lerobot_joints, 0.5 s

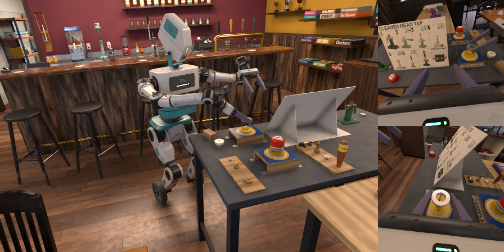R joints 86 12 -74 49 -69 55 -44, 681 67 125, 28 77 -58, 94 -33 1, 57. L joints 54 67 -22 121 -112 77 27, 546 302 210, 79 -21 -58, -26 -97 0, 80. Torso joints 262. Base. Camera 1492 -801 618, -78 48 -41, 55 84 -6
{"right_j1.pos": 86.1, "right_j2.pos": 12.2, "right_j3.pos": -73.7, "right_j4.pos": 49.4, "right_j5.pos": -68.6, "right_j6.pos": 55.0, "right_j7.pos": -43.7, "right_grip.pos": 44, "left_j1.pos": 53.6, "left_j2.pos": 67.1, "left_j3.pos": -22.5, "left_j4.pos": 121.5, "left_j5.pos": -111.6, "left_j6.pos": 76.8, "left_j7.pos": 27.2, "left_grip.pos": 63, "t1.pos": 261.8, "forward.pos": 0.0, "left.pos": 0.0, "turn_left.pos": 0.0}

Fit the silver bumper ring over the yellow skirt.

{"right_j1.pos": 84.1, "right_j2.pos": 12.6, "right_j3.pos": -73.9, "right_j4.pos": 50.0, "right_j5.pos": -69.0, "right_j6.pos": 53.5, "right_j7.pos": -44.8, "right_grip.pos": 40, "left_j1.pos": 53.6, "left_j2.pos": 67.1, "left_j3.pos": -22.5, "left_j4.pos": 121.5, "left_j5.pos": -111.6, "left_j6.pos": 76.9, "left_j7.pos": 27.2, "left_grip.pos": 63, "t1.pos": 261.9, "forward.pos": 0.0, "left.pos": 0.0, "turn_left.pos": 0.0}
